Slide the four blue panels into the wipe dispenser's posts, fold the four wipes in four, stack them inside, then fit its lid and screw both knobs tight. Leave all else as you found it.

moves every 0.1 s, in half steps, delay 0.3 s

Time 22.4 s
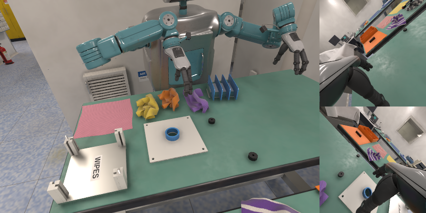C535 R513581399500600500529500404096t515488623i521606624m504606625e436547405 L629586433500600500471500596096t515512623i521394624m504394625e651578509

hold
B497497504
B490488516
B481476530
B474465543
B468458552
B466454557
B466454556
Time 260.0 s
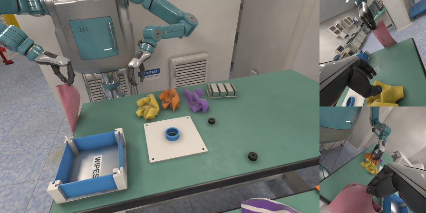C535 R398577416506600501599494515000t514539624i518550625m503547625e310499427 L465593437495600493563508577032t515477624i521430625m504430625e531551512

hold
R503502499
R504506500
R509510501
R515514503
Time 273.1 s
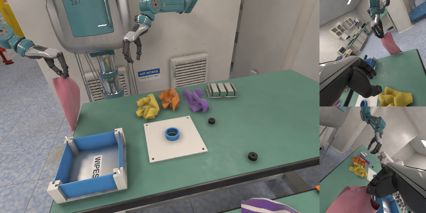C535 R396568416523597499597477495000t514538624i518550625m503546625e312478430 L465565437495600493563508577032t515477624i521430625m504430625e531522512

R503484507502528508500
R503484507503528507500
R503486507501530506500
R503488507501530506500
R503490507501530506500
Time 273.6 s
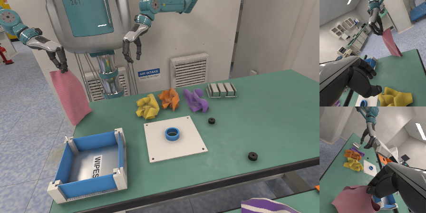C535 R396563418513599497594486470000t514538624i518550625m503546625e309476431 L465565437495600493563508577032t515477624i521430625m504430625e531522512

R505494508502530504500
R506498506501528503500e504532498
R504500505502530501500
R503502507500530500500
R506502506500530500500
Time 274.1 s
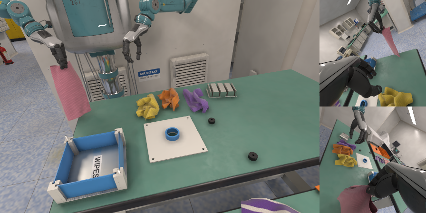C535 R397560420508600496583491445000t515539624i518551625m503546625e308480431 L465565437495600493563508577032t515477624i521430625m504430625e531522512

R506502506502530501500
R504500505502530501500
R503502507502530501500
R505502508501530503500e535514482
R506502506501528503500e537512483
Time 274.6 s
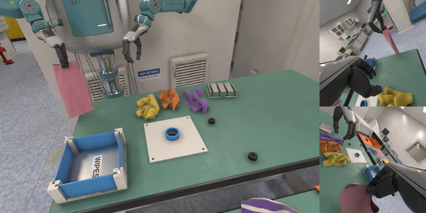C535 R398561421505600495565493424000t515539624i517551625m504546625e312488430 L465565437495600493563508577032t515477624i521430625m504430625e531522512

R505502503500526500500e532512487
R502502504500522500500
R501500503502516501500
R502500501501510503500
hold
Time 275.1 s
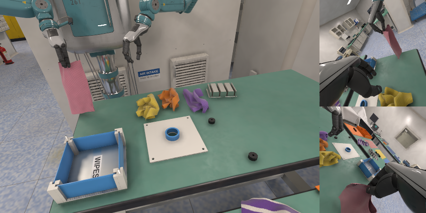C535 R399561423503600495543494410000t515539624i517551626m504546625e320492426 L465565437495600493563508577032t515477624i521430625m504430625e531522512

hold
Rm501495497
hold
hold
hold
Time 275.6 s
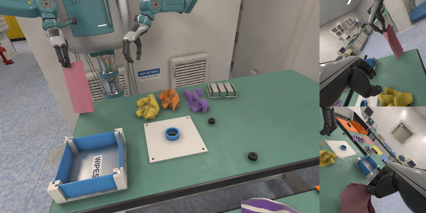C535 R399561423502600495536495407000t515539624i517551626m504546625e323493425 L465565437495600493563508577032t515477624i521430625m504430625e531522512

hold
hold
hold
hold
hold
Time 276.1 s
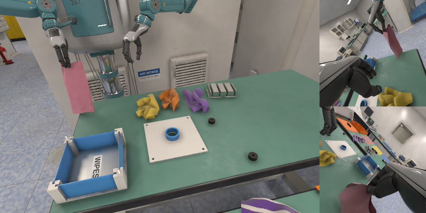C535 R399561423502600495536495407000t515539624i517551626m504546625e323493425 L465565437495600493563508577032t515477624i521430625m504430625e531522512

hold
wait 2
R499500502501498498500
R499500502501492498500
R502502501500484500500
R502502501500480500500
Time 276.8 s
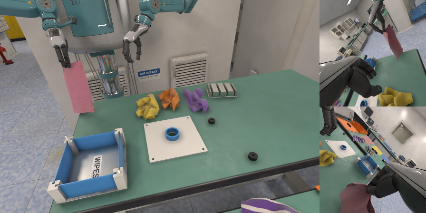C535 R399561423502600495536495407000t515539624i517551626m504546625e323493425 L465565437495600493563508577032t515477624i521430625m504430625e531522512

R502504501500476500500
R499504502500474500500
R501506498500478500500
R502508494500484500500
R504512491
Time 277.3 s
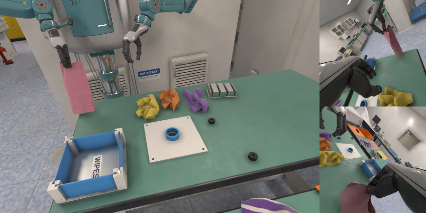C535 R400562423503600496551495414000t515539624i517551626m504546625e319492427 L465565437495600493563508577032t515477624i521430625m504430625e531522512

R501514487
R502516482501502498500
R504516479501506498500e509504497
R506516476500510500500e516504494
R507516474500510500500e518508495
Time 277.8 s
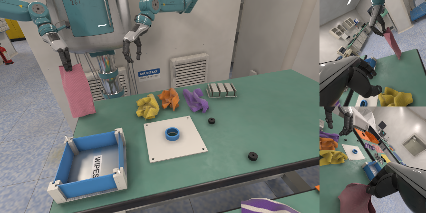C535 R400565421503600496559495419000t515539624i517551626m504546625e316491428 L465565437495600493563508577032t515477624i521430625m504430625e531522512

R506516473498512499500
R504518472498512499500
R505520467498512499500
R506522466498512499500
R505522467498512499500
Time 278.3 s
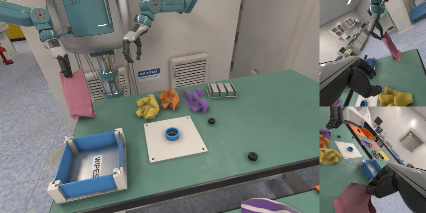C535 R401569414503600496551495414000t515539624i517551626m504546625e319494427 L465565437495600493563508577032t515477624i521430625m504430625e531522512

R506522468497512498500
R505524467497512498500e519514496
R506524466497512501500
R506522466497512501500
R505522467497510498500
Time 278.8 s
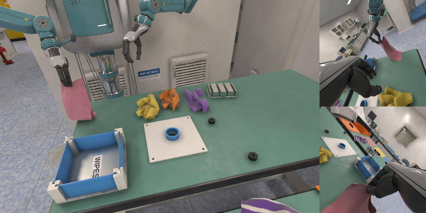C535 R403575405504600494541493409000t515539624i517551626m504546625e323498426 L465565437495600493563508577032t515477624i521430625m504430625e531522512

R505524470497508498500
R506524468496508500500
R506526468497508501500
R506524468497508498500
R506526468497510498500
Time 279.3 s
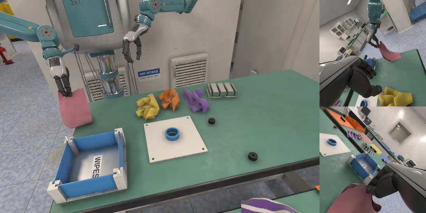C535 R404582397504600491533490406000t515539624i517551626m504545625e328502425 L465565437495600493563508577032t515477624i521430625m504430625e531522512

R506524468497508498500e526514500
R507524471497508501500
R506522473497508501500
R504518479498506499500
R503510485
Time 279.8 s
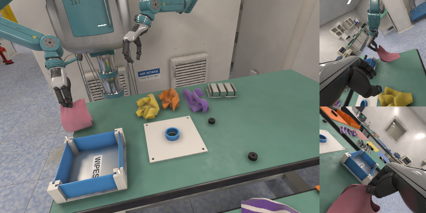C535 R406588388504599488525488404000t515539624i517551626m504545625e333507426 L465565437495600493563508578032t515477624i521430625m504430625e531522512

R502504494498502499500
hold
hold
hold
hold
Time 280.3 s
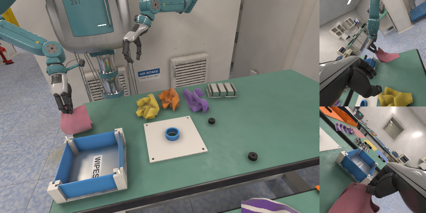C535 R407592384503599487521486403000t515539624i517551626m504545625e337510426 L465565437495600493563508577032t515477624i521430625m504430625e531522512

hold
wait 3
R501494503500496500500
R499486509502494501500
R499474516502490501500
R501464524503486502500
